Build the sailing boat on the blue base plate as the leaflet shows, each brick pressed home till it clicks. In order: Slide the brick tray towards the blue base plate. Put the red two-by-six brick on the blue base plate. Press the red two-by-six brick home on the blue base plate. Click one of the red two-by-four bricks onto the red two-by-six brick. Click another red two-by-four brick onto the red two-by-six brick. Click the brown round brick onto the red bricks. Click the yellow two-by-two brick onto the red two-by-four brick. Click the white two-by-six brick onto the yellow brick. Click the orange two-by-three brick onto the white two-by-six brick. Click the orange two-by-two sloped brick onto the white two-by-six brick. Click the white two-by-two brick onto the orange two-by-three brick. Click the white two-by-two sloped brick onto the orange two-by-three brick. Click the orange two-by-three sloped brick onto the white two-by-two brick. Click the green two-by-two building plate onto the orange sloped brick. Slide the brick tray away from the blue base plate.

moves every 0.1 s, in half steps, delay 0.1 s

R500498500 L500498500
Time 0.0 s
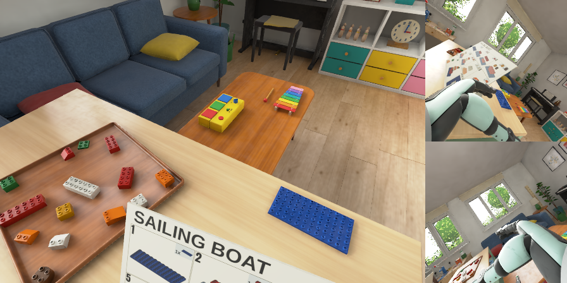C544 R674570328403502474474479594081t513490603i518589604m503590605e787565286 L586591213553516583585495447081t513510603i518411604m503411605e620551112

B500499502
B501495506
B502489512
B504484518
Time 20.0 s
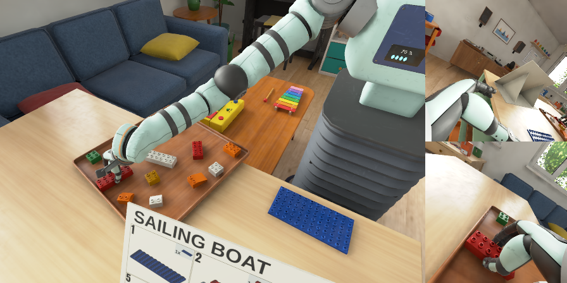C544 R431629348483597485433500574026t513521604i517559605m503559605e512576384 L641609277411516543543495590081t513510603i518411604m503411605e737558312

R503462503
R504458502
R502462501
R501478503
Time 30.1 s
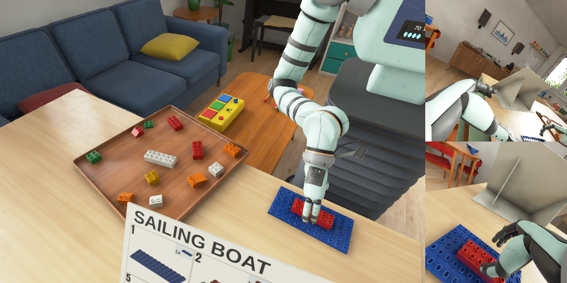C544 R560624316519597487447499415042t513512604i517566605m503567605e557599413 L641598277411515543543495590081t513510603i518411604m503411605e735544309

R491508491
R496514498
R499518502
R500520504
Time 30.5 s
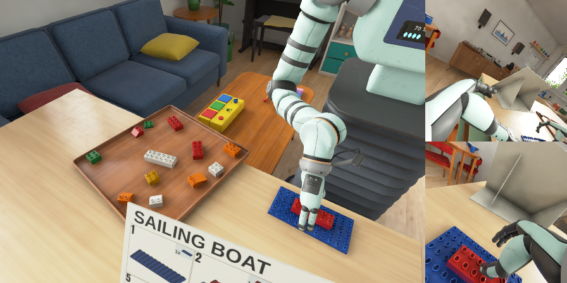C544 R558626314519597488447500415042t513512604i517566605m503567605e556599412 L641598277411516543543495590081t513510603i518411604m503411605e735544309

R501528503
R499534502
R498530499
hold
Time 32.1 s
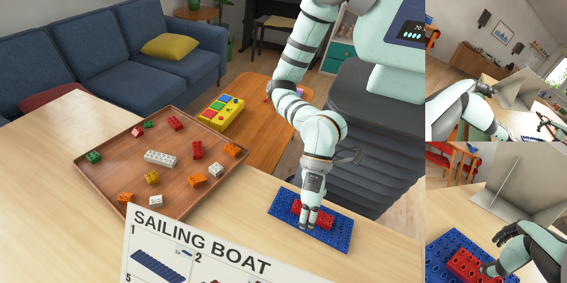C544 R558624314519597488447500415042t512512605i517566605m503567605e556599412 L641598277411516543543495590081t513510603i518411604m503411605e735544309

R494476508t500499500i500501500m500501500
R486456516498502499500
R467454534499510497500
R448460551497520497500
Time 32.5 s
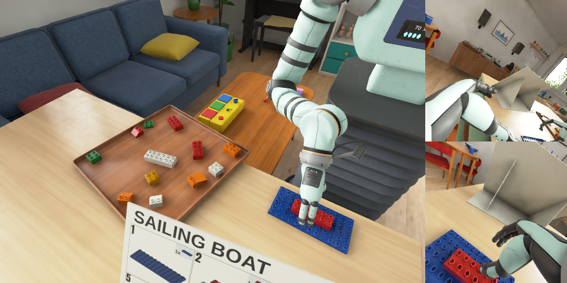C544 R556618316519597487445499416043t512511605i518567605m503567605e556599414 L641598277411515543543495590081t513510603i518411604m503411605e735544309

R434472564495526496500
R426484572496530494500e495494564
R422494575496530494500e496490568
R422500576495530496500e502490569
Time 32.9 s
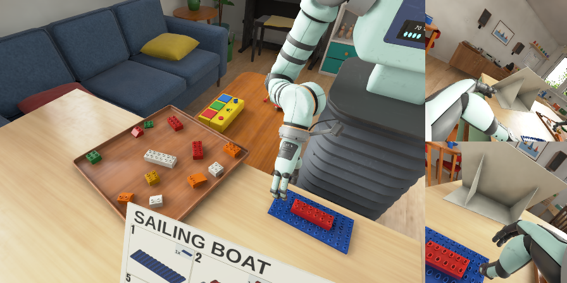C544 R539613332520596479428500431044t512511605i518567605m503567605e555597427 L641598277411516543543495590081t513510603i518411604m503411605e735544309

R424504575494532495500e504488568
R424504575494532495500
R422504575495530498500
R425504574495530498500
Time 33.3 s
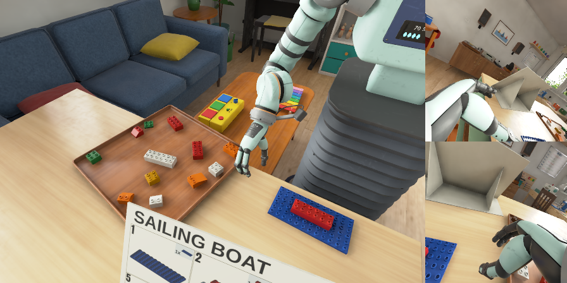C544 R521614348518594470413500450044t512511605i518567605m503567605e556594441 L641598277411516543543495590081t513510603i518411604m503411605e735544309

R424504575495532498500
R424506575494532499500
R425508574492530499500
R427510570492530499500
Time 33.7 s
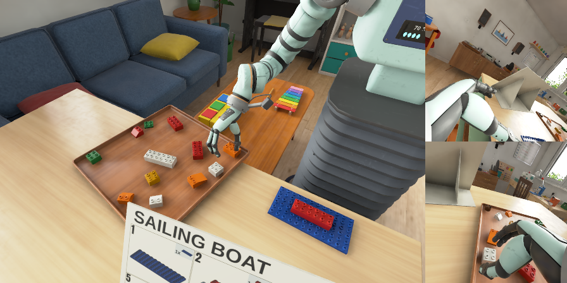C544 R506615362512592462405500469044t512511605i518567605m503567605e559590451 L641598277411516543543495590081t513510603i518411604m503411605e735544309

R433514566494530499500
R443518558496524500500
R456526544497516501500
R469530530
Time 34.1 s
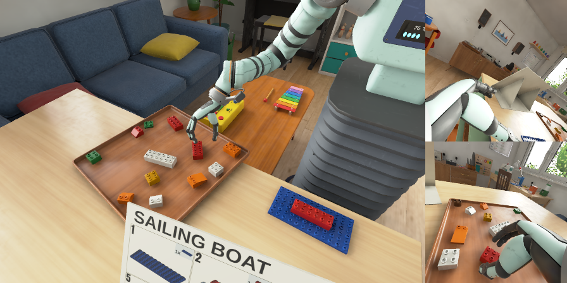C544 R492619375506590456401500488044t512511605i518567605m503567605e560589455 L641598277411516543543495590081t513510603i518411604m503411605e735544309

R484518515
R496504505500502500500
hold
hold
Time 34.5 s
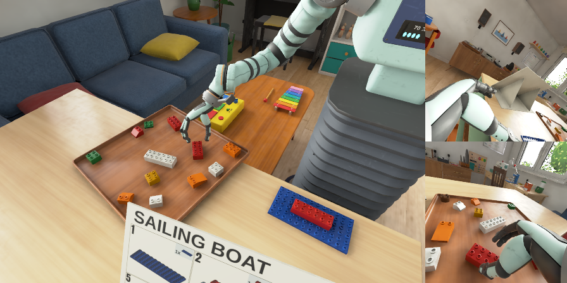C544 R489623378504590456400500490044t512511605i518567605m503567605e560588455 L641598277411516543543495590081t513510603i518411604m503411605e735544309

hold
hold
R500498500
R501498498
hold
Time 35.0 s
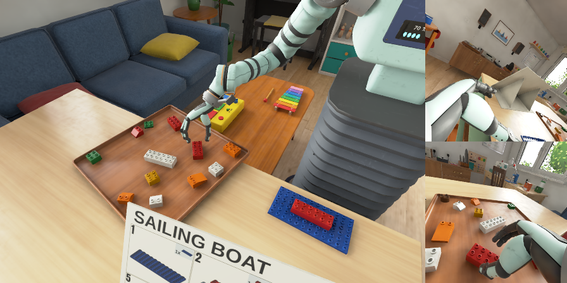C544 R489623378504590456400500490044t512511605i518567605m503567605e560589455 L641598277411516543543495590081t513510603i518411604m503411605e735544309

hold
hold
R497512501
R496526500500498500500
R497530501
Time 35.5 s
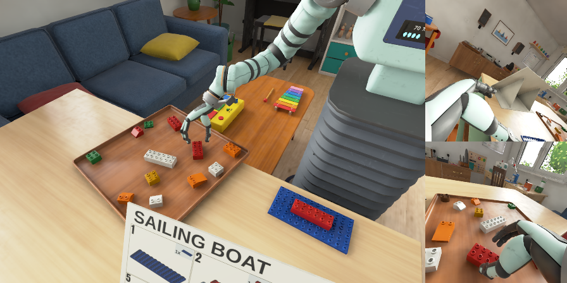C544 R489625378505590456400500490044t512511605i518567605m503567605e560589454 L641598277411516543543495590081t513510603i518411604m503411605e735544309

R499526502t500503500i500497500m500498500
R499520502t500509500i500492500m500492500
R500514500t500512500i500488500m500489500
R500506500t500511500i500489500m500489500
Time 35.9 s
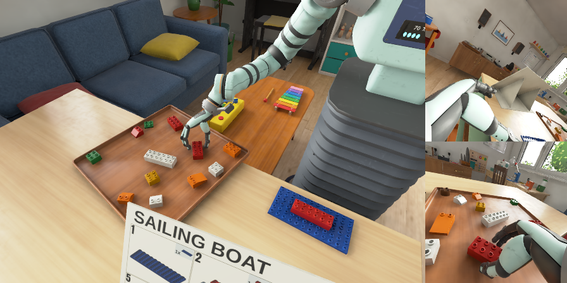C544 R488631378505590456401500489034t512516605i518562605m503563605e561590453 L641598277411516543543495590081t513510603i518411604m503411605e735544309

Rt501506499i500496499m500499500
Rt502517495i500491497m500497498
Rt503528490i499484494m500494497
Rt503528489i499483494m500492497
Rt503529489i499480493m500489497
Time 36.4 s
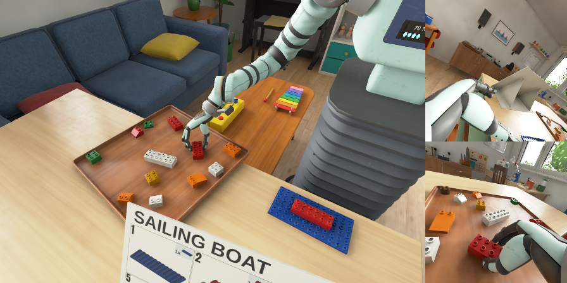C544 R488631377505590456401500489026t513521604i517559605m503560605e561590453 L641598277411516543543495590081t513510603i518411604m503411605e735544309

R501492503t502528489
R501482503
R500470500e491492509
R500462500
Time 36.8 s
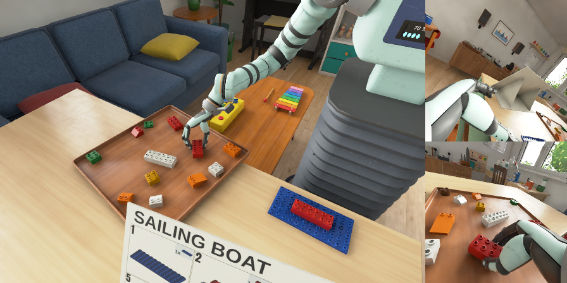C544 R488628378505590456401500490026t513521604i517559605m503559605e560589454 L641598277411516543543495590081t513510603i518411604m503411605e735544309

R499460502
R499464502
R500476500
R500490500
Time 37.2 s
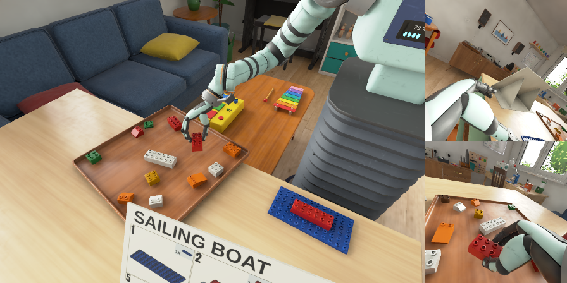C544 R488621378505590456401500490026t513521604i517559605m503559605e559588455 L641598277411516543543495590081t513510603i518411604m503411605e735544309

hold
hold
R523496482500490500500
R548492462499482502500
R563490452499478502500
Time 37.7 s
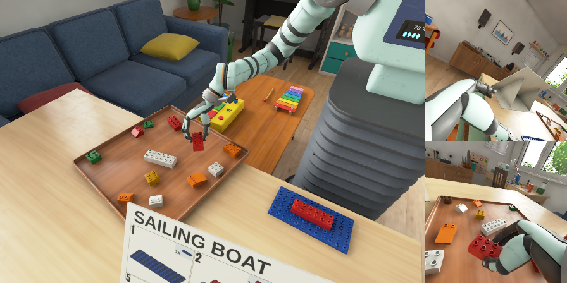C544 R494620373507590456402499483026t513521604i517559605m503559605e559588455 L641598277411516543543495590081t513510603i518411604m503411605e735544309

R574490443500474500500
R578490439500472500500
R578490439500472500500
R578488439501470498500
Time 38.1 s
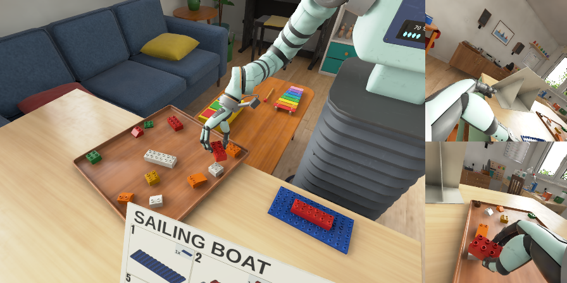C544 R509619362514590459406499466026t513521604i517559605m503559605e561590452 L641598277411516543543495590081t513510603i518411604m503411605e735544309

R578488439501470498500
R578490439498472499500
R578488439498472499500t501528489
R578488439500470500500
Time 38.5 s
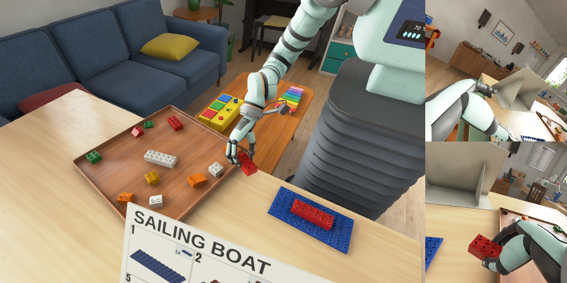C544 R527617348522590463416499446026t513521604i517559605m503559605e561594445 L641598277411516543543495590081t513510603i518411604m503411605e735544309

R578488439500470500500
R578490439501472498500
R578490439501472498500
R577492441498472499500e489512447
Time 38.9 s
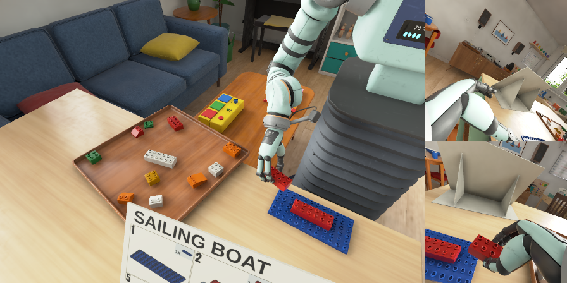C544 R547615333530591470432499427026t511521604i517559605m503560605e560597433 L641598277411516543543495590081t513510603i518411604m503411605e735544309

R577498442498472499500
R568506447500474500500
R558514454500478500500
R544522465498488499500
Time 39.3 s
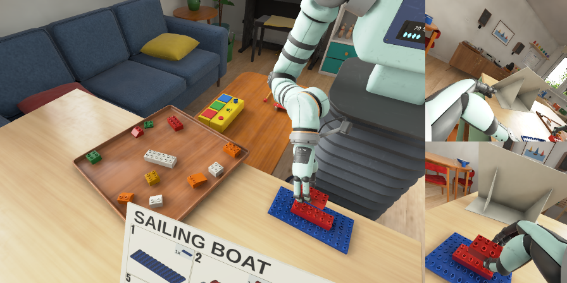C544 R561616322534591476445499416026t511521604i517559605m503560605e559599422 L641598277411516543543495590081t513510603i518411604m503411605e735544309

R532528477
R518528489
R508522497
R502512501
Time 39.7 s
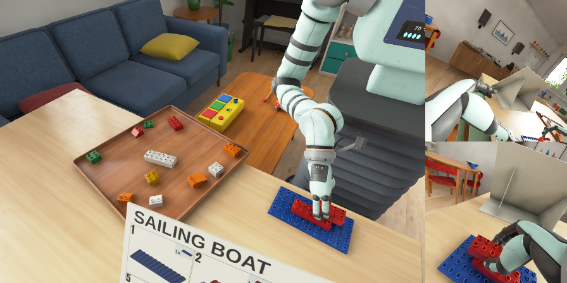C544 R568623317535591477448498414026t511521604i517559605m503560605e562600420 L641598277411516543543495590081t513510603i518411604m503411605e735544309

hold
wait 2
R498498504
hold
R499500502501504498500e495498498
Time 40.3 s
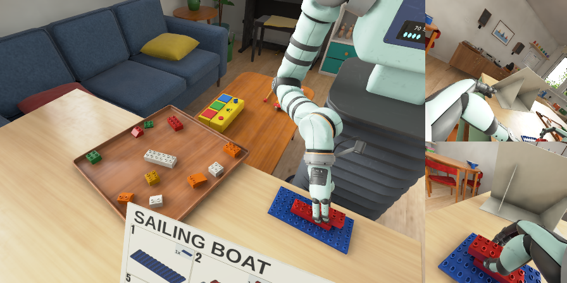C544 R568624317536590477448498415026t511521604i517559605m503560605e562600420 L641598277411516543543495590081t513510603i518411604m503411605e735544309

R497502501502506496500e495498498
R499502502502504496500e498498499
R499502502t504528490i500480494m501488496
hold
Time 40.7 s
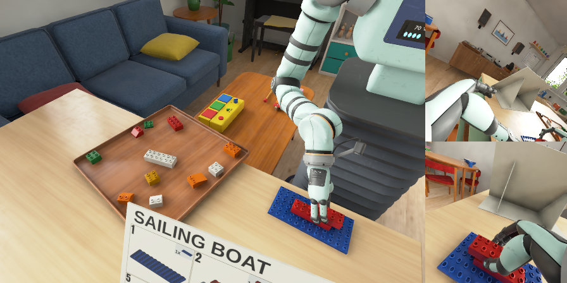C544 R568625317537590477445501416026t511521604i517559605m503559605e561599420 L641598277411516543543495590081t513510603i518411604m503411605e735544309

R499500502
hold
R501498503
R503498503
R502498505
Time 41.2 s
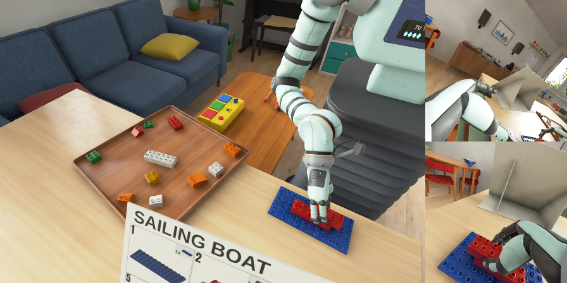C544 R568625317537590477445500416026t512521604i517558605m503559605e561600420 L641598277411516543543495590081t513510603i518411604m503411605e735544309

hold
R497498503
hold
R497498501
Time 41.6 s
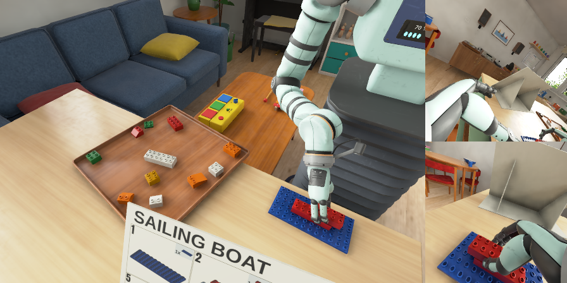C544 R567625317537590477446500416026t512520605i517558605m503559605e561599420 L641598277411516543543495590081t513510603i518411604m503411605e735544309

R499500502
R499504502
R501508503498500499500
R499514502497502497500
R499518502
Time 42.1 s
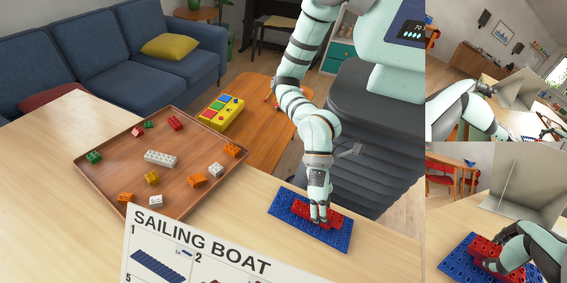C544 R568625317537589475445500416026t512520605i517558605m503559605e561599421 L641598277411516543543495590081t513510603i518411604m503411605e735544309

R498518504499500497500
R501514503501500503500
R502512501503500508500t502523493i500485496m500493498
R502512501505500504500t500508498i500495499m500497499
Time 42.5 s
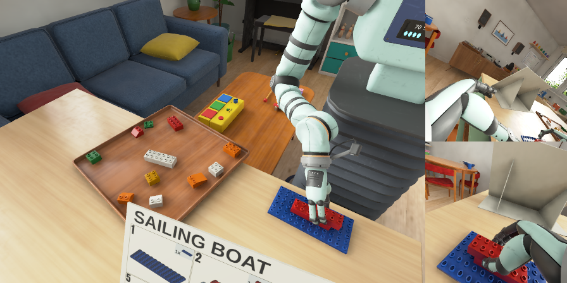C544 R567626317537589474445499416026t513520604i517558605m504559605e561599421 L641598277411516543543496590081t513510603i518411604m503411605e735544309

R502510501t500499500i500501500m500501500
R500508500503500499500t499498500i499501500m500501500
R500502500501500498500t499498500i499501500m500501500
R499492502t500498500i500502500m500502500
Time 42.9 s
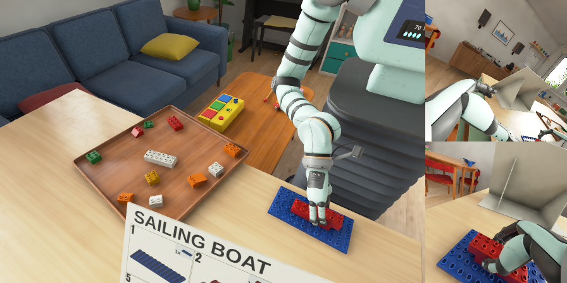C544 R568628317536590476445500416030t513517605i517560605m504561605e562600420 L641598277411516543543495590081t513510603i518411604m503411605e735544309

R501488503t500494500i500505500m500505500
Rt500493500i500507500m500507500
R499496502t500495500i500504500m500504500
Rt500498500
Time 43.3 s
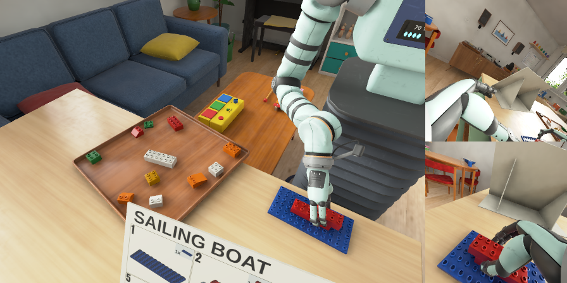C544 R568626317536590476445500416042t512512605i517566605m504567605e562600420 L641598277411516543543495590081t513510603i518411604m503411605e735544309

hold
Rt500501500
hold
R500498504
R499498506
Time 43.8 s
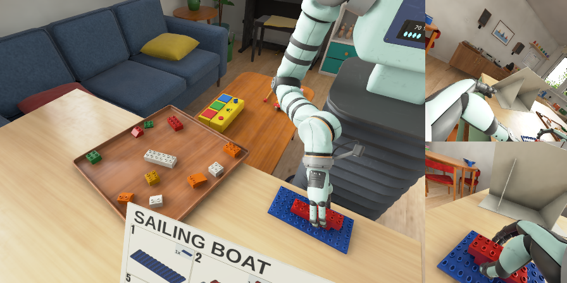C544 R568626317536590476445500416042t513512605i517566605m504567605e562600420 L641598277411516543543495590081t513510603i518411604m503411605e735544309

hold
hold
hold
R492474507t500499500i500501500m500501500
R484452517
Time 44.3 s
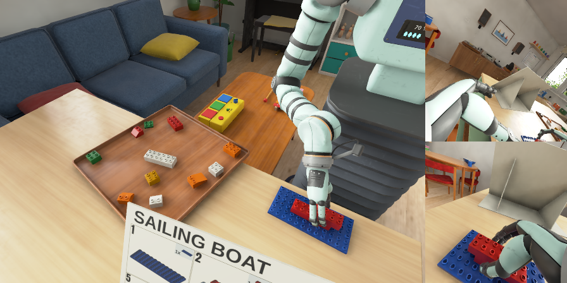C544 R567626317536590476445500416042t513512605i517566605m504567605e561599421 L641598277411516543543495590081t513510603i518411604m503411605e735544309

R465450535500504500500
R446456552500506500500
R431470565500508500500
R423482573499510497500
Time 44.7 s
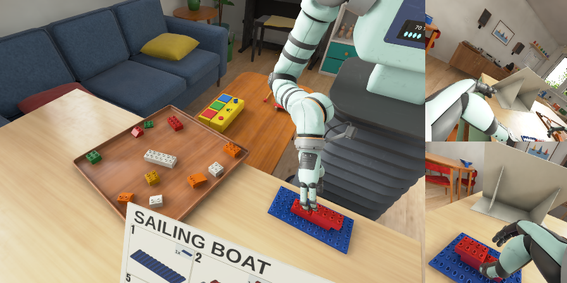C544 R558616326536590475442500418043t512511605i517567605m504568605e557597429 L641598277411515543543495590081t513510603i518411604m503411605e735544309

R420490576499510497500
R420496576500508500500
R420498576500508500500
R421500574500510500500
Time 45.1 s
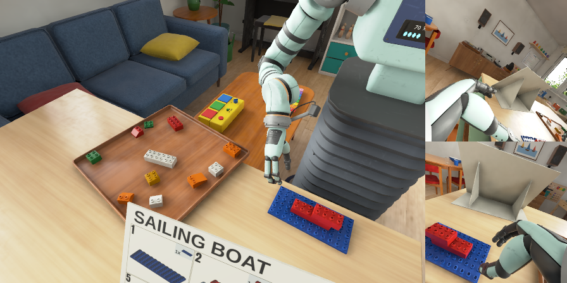C544 R540614342535590472437500422044t512511605i517567605m504568605e549589447 L641598277411516543543495590081t513510603i518411604m503411605e735544309

R421502574500510500500
R420500576500510500500
R420500576500510500500
R422500575498510499500
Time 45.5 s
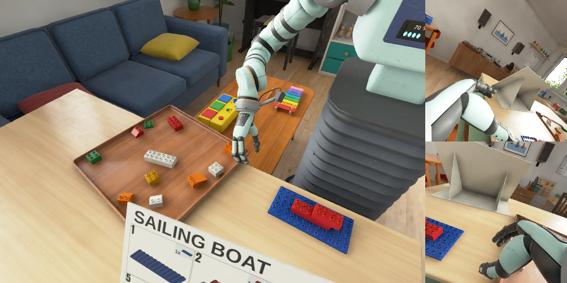C544 R522615359533589469431500427044t512511605i517567605m504568605e544577461 L641598277411516543543495590081t513510603i518411604m503411605e735544309

R422500575498510499500
R421500574500510500500
R421500574500510500500e490454533
R420500576500510500500e495462526
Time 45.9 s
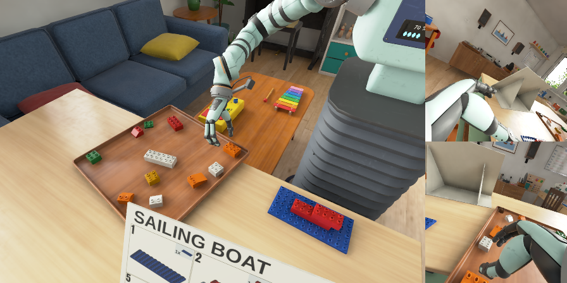C544 R504615375531589466426500433044t512511605i517567605m504568605e541566471 L641598277411516543543495590081t513510603i518411604m503411605e735544309

R421500574500510500500
R422502575500510500500
R422504575500510500500
R423504573499510502500
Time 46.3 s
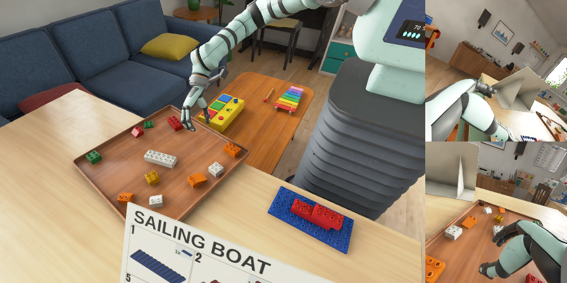C544 R486616391529588463421501438044t512511605i517567605m504568605e539559474 L641598277411516543543495590081t513510603i518411604m503411605e735544309

R431508565499510502500
R439516558502508501500
R452524544502506501500
R469528530
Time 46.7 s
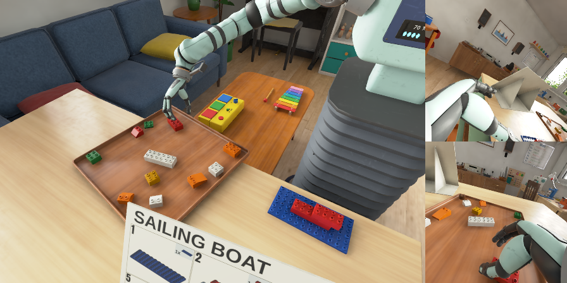C544 R470620406526588461417500444044t512511605i517567605m504568605e538562471 L641598277411516543543495590081t513510603i518411604m503411605e735544309

R484518515
hold
hold
hold
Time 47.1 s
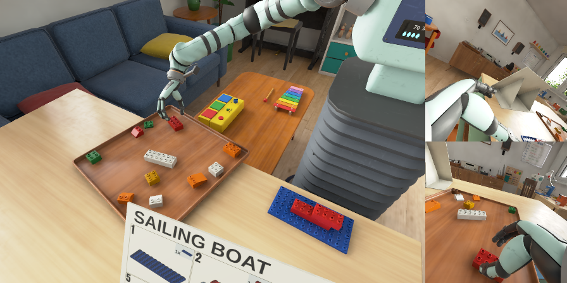C544 R467622408526588461417500444044t512511605i517567605m504568605e537564469 L641598277411516543543495590081t513510603i518411604m503411605e735544309

hold
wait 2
R503498499
hold
hold
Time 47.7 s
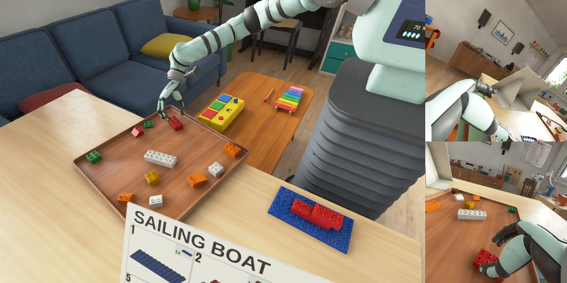C544 R468622407526588461417500444044t512511605i517567605m504568605e537564469 L641598277411516543543495590081t513510603i518411604m503411605e735544309

hold
R500510500
R501526498
R500530500
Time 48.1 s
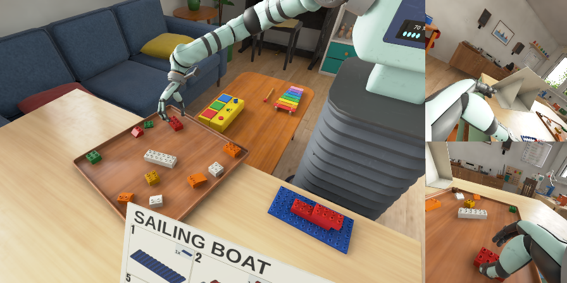C544 R468626407526588461417500444044t512511605i517567605m504568605e537566468 L641598277411516543543495590081t513510603i518411604m503411605e735544309

R500528500500500500500t500503500i500497500m500497500
R500522500t500509500i500491500m500492500
R500514500t500512500i500488500m500488500
R502506501500500500500t500506500i500494500m500494500
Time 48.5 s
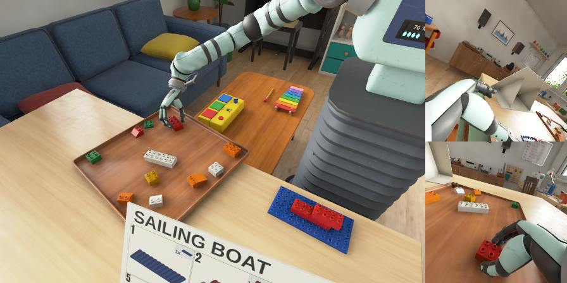C544 R468631407526588461417500444030t513518605i517560606m504561605e538569465 L641598277411516543543495590081t513510603i518411604m503411605e735544309

Rt501508498i500495498
Rt502519494i500489496m500496498
Rt503529490i500482494m500492497
Rt502527490
R500496500t502527490i499480494m500490497
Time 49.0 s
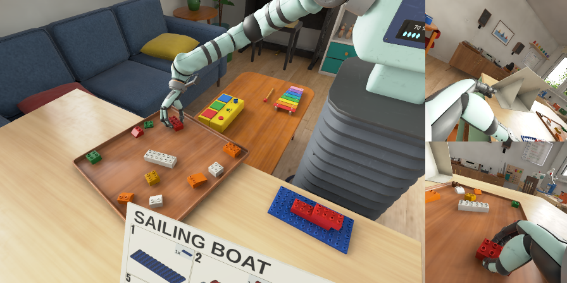C544 R468631407526588461417500444026t513521604i518559605m504560605e538569465 L641598277411516543543495590081t513510603i518411604m503411605e735544309

R500490500
R500480500t503527490
R500470500
R502462501
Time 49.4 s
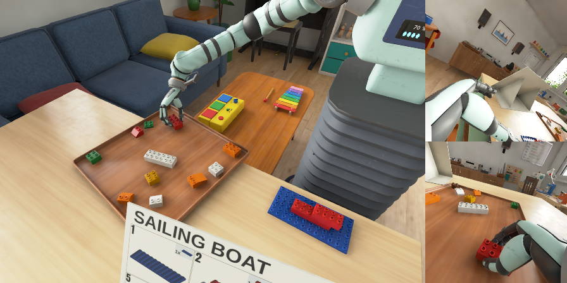C544 R468628407526588461417500444026t512521604i517559605m503559605e537567467 L641598277411516543543495590081t513510603i518411604m503411605e735544309

R502458501
R502462501
R500476500
hold
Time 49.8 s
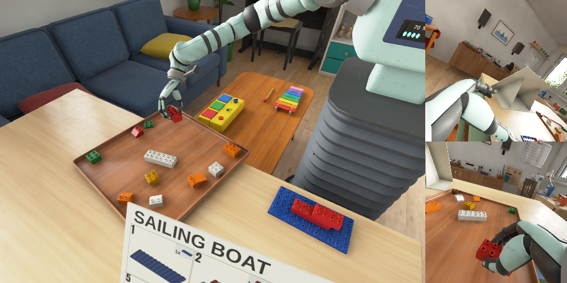C544 R468621407526588461417500444026t512521604i517559605m503559605e537563470 L641598277411516543543495590081t513510603i518411604m503411605e735544309

hold
hold
R522496481498496499500
R545492459498494499500
R560490444500492500500
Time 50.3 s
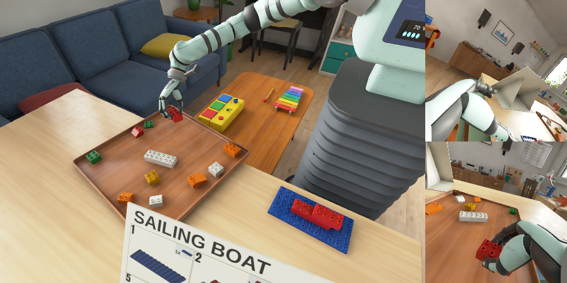C544 R471620404527588461418500442026t512521604i517559605m503559605e538562471 L641598277411516543543495590081t513510603i518411604m503411605e735544309

R569490435500490500500e509498509
R573490432500490500500e507502503
R573490432498490499500e503502499
R573488430498490499500e501508494
